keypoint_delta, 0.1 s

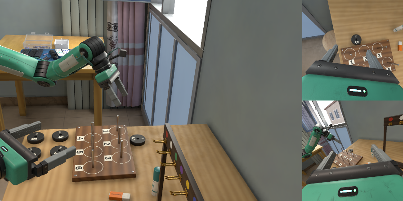R -190 378 532, 60 7 80, 80 9 -60, 110. L -78 489 979, 53 84 -14, -18 -5 -98, 85. Camera 1452, 3 45 89, 100 -7 0

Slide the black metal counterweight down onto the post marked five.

R500500500500501500500500500 L528524472489515519465514513
